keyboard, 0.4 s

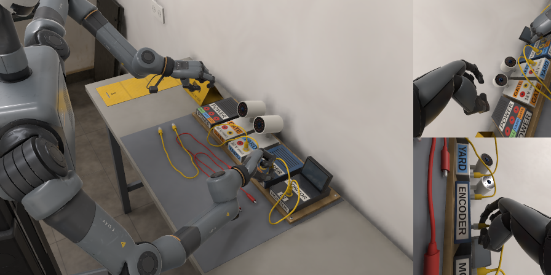R 223 859 851, 88 46 14, 8 -42 90, 0, tips 14 35 106, 25 57 109, 6 45 63, -14 43 56. L 4 731 1108, 51 81 28, -86 50 13, 13, tips 17 -26 108, 26 -66 109, 6 -44 75, -13 -40 67. Base. Camera 927, 1 65 76, 100 -1 0

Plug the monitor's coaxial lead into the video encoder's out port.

R> f7 s4 thumb 1 6 -5 index -1 -5 -6
